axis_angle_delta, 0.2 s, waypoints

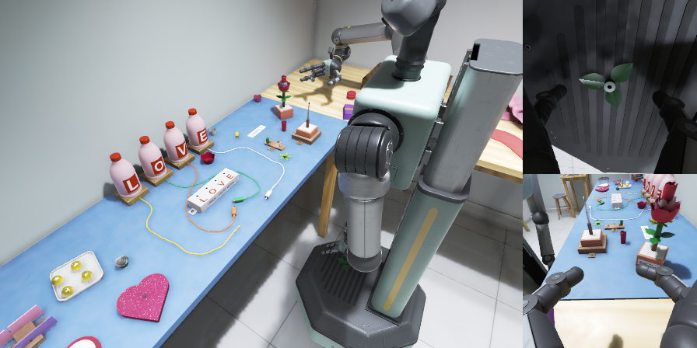R 432 -425 914, 5 97 -25, 100 -5 1, 60, tips 0 -40 137, 23 102 129, 0 38 139, -23 103 129. L 89 -36 285, 0 -1 -100, -100 2 0, 104, tips 0 62 145, 23 -101 131, 0 -60 147, -23 -102 129. Base. Camera -28 801 1492, 42 -63 -65, -85 -52 -4

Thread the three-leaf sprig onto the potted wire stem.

right gripper: 6.0; thumb: 0.0 0.0 0.0; index: 0.0 0.0 0.1; middle: 0.0 0.0 0.0; ring: 0.0 -0.1 0.0
left position: -0.1 0.3 -0.1; rotation: 0.01 0.01 1.00 5.0; gripper: 8.9; thumb: 0.0 -0.6 -0.1; index: 0.0 -0.2 -0.2; middle: 0.0 1.1 0.0; ring: 0.0 0.0 0.0
base: 0.0 0.0 0.0
